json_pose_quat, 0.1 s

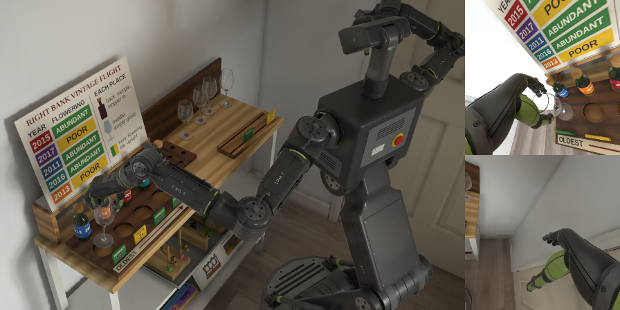R 364 -330 332, 0 0 -100, 96 -27 0, 96, tips 15 -12 123, 21 106 124, 4 106 125, -13 107 122, -28 104 102. L 257 751 197, 6 14 -99, -69 -71 -14, 47, tips 15 -15 124, 24 -76 125, 6 -76 125, -10 -42 56, -22 -42 51. Base. Camera -748 1101 1256, 60 -47 -65, -59 -81 4
{"right": {"position": [0.364, -0.330, 0.332], "rotation": [0.001, 0.797, 0.604, 0.001], "gripper": 0.096, "thumb": [0.015, -0.012, 0.123], "index": [0.021, 0.106, 0.124], "middle": [0.004, 0.106, 0.125], "ring": [-0.013, 0.107, 0.122], "little": [-0.028, 0.104, 0.102]}, "left": {"position": [0.257, 0.751, 0.197], "rotation": [0.078, -0.923, 0.376, -0.001], "gripper": 0.047, "thumb": [0.015, -0.015, 0.124], "index": [0.024, -0.076, 0.125], "middle": [0.006, -0.076, 0.125], "ring": [-0.010, -0.042, 0.056], "little": [-0.022, -0.042, 0.051]}, "base": [0.000, 0.000, 0.000]}

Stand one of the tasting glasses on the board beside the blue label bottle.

{"right": {"rotation": [0.000, 0.797, 0.604, 0.000]}, "left": {"position": [0.255, 0.759, 0.182], "rotation": [0.079, -0.924, 0.374, -0.001], "gripper": 0.032, "thumb": [0.016, -0.027, 0.123], "index": [0.023, -0.069, 0.124], "middle": [0.006, -0.071, 0.124], "little": [-0.021, -0.041, 0.052]}}
